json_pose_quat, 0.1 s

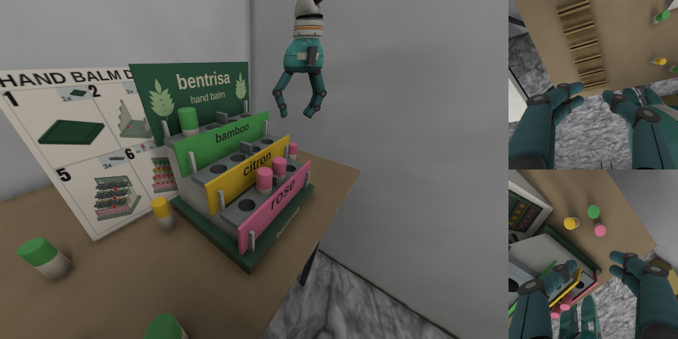R 518 -361 179, -1 1 -100, -36 -93 -1, 47, tips 0 -33 145, 12 32 147, -12 32 147. L 270 399 342, 0 1 -100, 3 -100 -1, 26, tips 0 22 145, 12 -21 146, -12 -21 147. Base. Head -30 33. Camera 185 -44 292, 72 -42 -55, -50 -87 0
{"right": {"position": [0.518, -0.361, 0.179], "rotation": [0.003, -0.983, 0.184, 0.004], "gripper": 0.047, "thumb": [0.000, -0.033, 0.145], "index": [0.012, 0.032, 0.147], "middle": [-0.012, 0.032, 0.147]}, "left": {"position": [0.270, 0.399, 0.342], "rotation": [0.005, -1.000, -0.015, 0.000], "gripper": 0.026, "thumb": [0.000, 0.022, 0.145], "index": [0.012, -0.021, 0.146], "middle": [-0.012, -0.021, 0.147]}, "base": [0.000, 0.000, 0.000], "head": [-0.522, 0.580]}

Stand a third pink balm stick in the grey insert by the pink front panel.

{"right": {"position": [0.536, -0.383, 0.139], "rotation": [0.002, -0.971, 0.239, -0.001]}, "left": {"middle": [-0.012, -0.022, 0.146]}}
